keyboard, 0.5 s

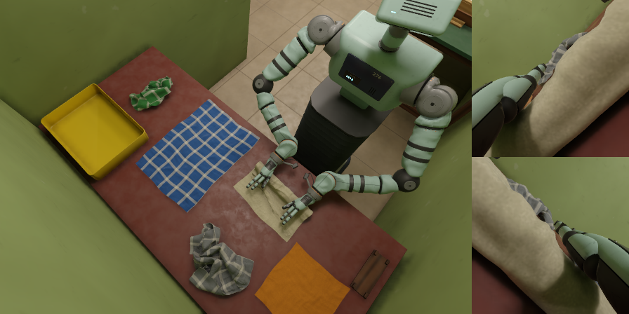R 123 1177 400, -34 89 -31, -65 -46 -60, 25, tips 46 87 62, 23 120 82, 3 129 85. L 251 1176 260, -35 88 -32, 65 47 60, 23, tips 46 -87 62, 22 -118 84, 3 -129 85. Base. Camera 1178, 1 91 40, 100 -1 0

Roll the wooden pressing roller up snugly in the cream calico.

R> f5 L> f2
